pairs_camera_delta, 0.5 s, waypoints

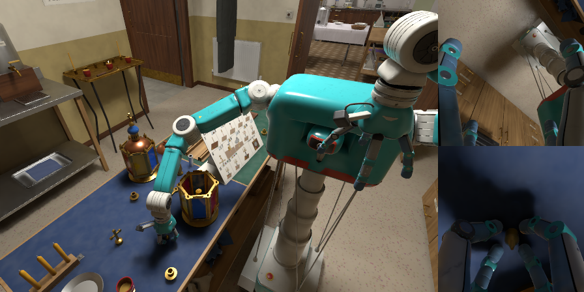R -205 361 903, 0 80 60, 37 -56 74, 30, tips 0 -22 123, 22 0 123, 0 21 123, -22 0 124. L 276 27 438, 1 80 60, -87 -29 39, 126, tips 0 73 123, 73 0 123, 0 -73 123, -73 0 123. Base. Camera 1645, -1 -80 -60

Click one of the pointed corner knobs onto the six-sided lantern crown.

R: position x=+0 y=-1 z=+0 grip=-20 thumb thumb_x=+0 thumb_y=+10 thumb_z=+1 index index_x=-9 index_y=+0 index_z=+0 middle middle_x=+0 middle_y=-11 middle_z=+0 ring ring_x=+11 ring_y=+0 ring_z=+0 | L: position x=+0 y=+0 z=+0
